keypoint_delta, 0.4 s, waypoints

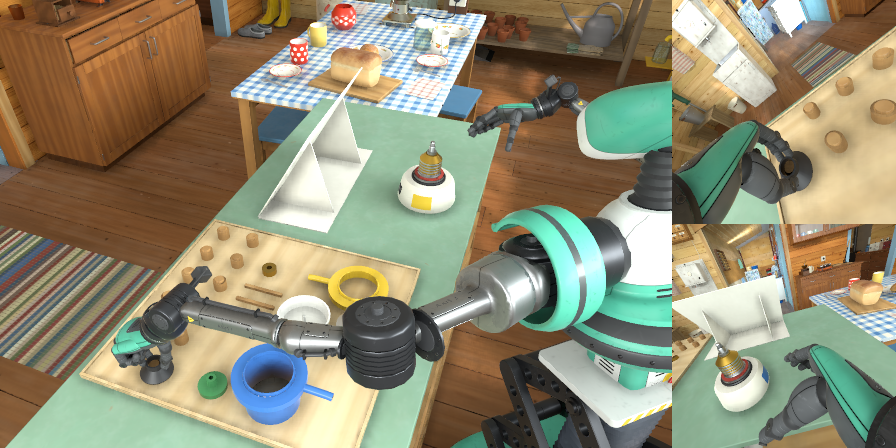R 413 718 1254, -57 65 -50, -68 -4 73, 96, tips 15 -12 123, 21 106 124, 4 106 125, -13 107 122, -28 104 102. L -342 811 605, 1 100 0, 94 -1 -34, 26, tips 15 -22 124, 24 -62 126, 6 -64 126, -10 -40 66, -21 -39 59. Base. Camera 858, 0 63 78, 100 0 0

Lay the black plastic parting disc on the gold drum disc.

R500500500t500500500 L500496500484500506516500495t501488497i499505498m500505497r500500495l501498495 B500500500
